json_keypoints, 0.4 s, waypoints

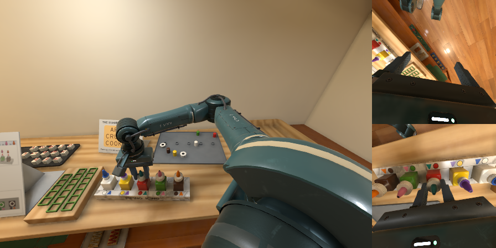R 418 -178 101, 0 -1 -100, 66 75 0, 32. L 316 156 280, 0 0 -100, 0 100 0, 110. Base. Head -48 31. Camera 89 -67 517, 57 -63 -52, -74 -67 0
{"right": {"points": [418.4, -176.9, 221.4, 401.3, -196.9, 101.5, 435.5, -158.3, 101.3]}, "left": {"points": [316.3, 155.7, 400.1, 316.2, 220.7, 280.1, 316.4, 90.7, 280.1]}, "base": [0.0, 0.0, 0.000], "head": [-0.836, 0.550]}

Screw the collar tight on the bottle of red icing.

{"right": {"points": [418.5, -177.4, 221.4, 410.1, -182.9, 101.3, 428.0, -171.2, 101.4]}, "left": {"points": [316.4, 156.0, 399.8, 316.3, 220.9, 279.8, 316.5, 90.9, 279.8]}, "base": [0.0, 0.1, 0.001]}
